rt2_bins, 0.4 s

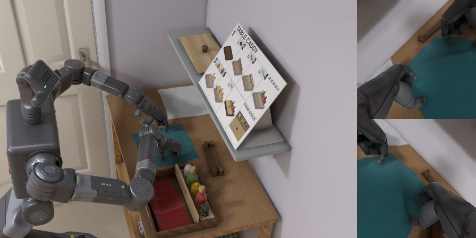R 541 88 21, 0 3 -100, 98 22 0, 32, tips 15 14 124, 15 79 125, 6 44 74, -10 40 66, -22 39 60. L 533 274 20, 0 -4 -100, -98 20 -1, 32, tips 15 -14 124, 15 -80 125, 6 -44 74, -10 -40 66, -21 -39 59. Base. Camera 142 -1325 1468, 22 73 -64, 96 -28 2

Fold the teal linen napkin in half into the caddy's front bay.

0 128 128 126 128 128 128 168 128 128 128 128 128 128 128 128 128 128 128 128 128 128 128 128 128 126 128 128 128 169 128 128 128 128 128 128 128 128 128 128 128 128 128 128 128 128 128 128
